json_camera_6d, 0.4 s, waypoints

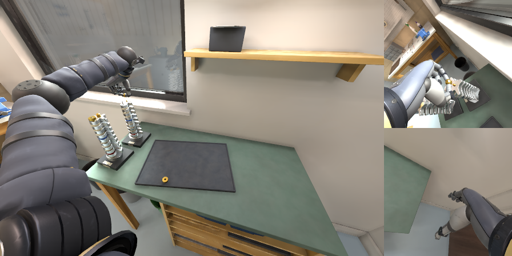R 545 144 269, 0 81 59, 51 -51 70, 96, tips 15 -12 123, 21 106 124, 4 106 125, -13 107 122, -28 104 102. L -354 -159 672, 0 80 59, 94 21 -28, 3, tips 18 -33 106, 19 -58 108, 7 -45 63, -10 -43 56, -22 -42 51. Base. Head 30 36. Camera 554, 0 -81 -59
{"right": {"position": [0.545, 0.144, 0.269], "rotation": [-0.862, -0.300, 0.407, 0.506, -0.510, 0.696], "gripper": 0.096, "thumb": [0.015, -0.012, 0.123], "index": [0.021, 0.106, 0.124], "middle": [0.004, 0.106, 0.125], "ring": [-0.013, 0.107, 0.122], "little": [-0.028, 0.104, 0.102]}, "left": {"position": [-0.354, -0.159, 0.672], "rotation": [0.350, -0.556, 0.754, 0.937, 0.208, -0.281], "gripper": 0.003, "thumb": [0.018, -0.033, 0.106], "index": [0.019, -0.058, 0.108], "middle": [0.007, -0.045, 0.063], "ring": [-0.010, -0.043, 0.056], "little": [-0.022, -0.042, 0.051]}, "base": [0.000, 0.000, 0.000], "head": [0.531, 0.634]}

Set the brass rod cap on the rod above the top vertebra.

{"right": {"position": [0.545, 0.144, 0.269], "rotation": [-0.862, -0.300, 0.407, 0.506, -0.510, 0.696], "gripper": 0.096, "thumb": [0.015, -0.012, 0.123], "index": [0.021, 0.106, 0.124], "middle": [0.004, 0.106, 0.125], "ring": [-0.013, 0.107, 0.122], "little": [-0.028, 0.104, 0.102]}, "left": {"position": [-0.353, -0.147, 0.679], "rotation": [0.350, -0.577, 0.738, 0.937, 0.217, -0.274], "gripper": 0.000, "thumb": [0.019, -0.038, 0.105], "index": [0.020, -0.051, 0.104], "middle": [0.007, -0.045, 0.063], "ring": [-0.010, -0.043, 0.056], "little": [-0.022, -0.042, 0.051]}, "base": [0.000, 0.000, 0.000], "head": [0.530, 0.633]}
